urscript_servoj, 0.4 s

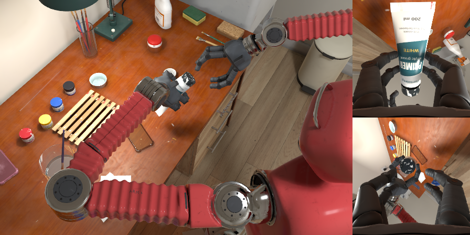R joints 133 14 -117 98 151 -25 169, 494 166 284, 6 75 -66, -45 -57 -69, 60, tips 18 -38 147, 18 38 147, -18 38 147, -18 -38 147. L joints 118 80 -106 129 85 -48 -109, 510 261 202, 55 -43 -72, 83 41 38, 51, tips 18 33 146, 18 -34 146, -18 -31 146, -18 30 146. Torso joints 326. Camera -187 454 1122, 53 -16 -83, -22 -97 4
servoj([2.3216, 0.2360, -2.0471, 1.7123, 2.6326, -0.4442, 2.9410]) # right
rq_move(134) # right
set_thumb([0.018, -0.038, 0.147]) # right
set_index([0.018, 0.038, 0.147]) # right
set_middle([-0.018, 0.038, 0.147]) # right
set_ring([-0.018, -0.038, 0.147]) # right
servoj([2.0550, 1.4043, -1.8468, 2.2559, 1.4900, -0.8316, -1.9090]) # left
rq_move(151) # left
set_thumb([0.018, 0.033, 0.146]) # left
set_index([0.018, -0.034, 0.146]) # left
set_middle([-0.018, -0.031, 0.146]) # left
set_ring([-0.018, 0.030, 0.146]) # left
set_torso([0.326])

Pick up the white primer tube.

servoj([2.3209, 0.2364, -2.0472, 1.7126, 2.6318, -0.4438, 2.9397]) # right
rq_move(132) # right
servoj([2.0487, 1.4390, -1.8452, 2.2952, 1.4700, -0.7959, -2.0064]) # left
rq_move(181) # left
set_thumb([0.018, 0.012, 0.140]) # left
set_index([0.018, -0.003, 0.137]) # left
set_middle([-0.018, -0.001, 0.135]) # left
set_ring([-0.018, 0.001, 0.136]) # left
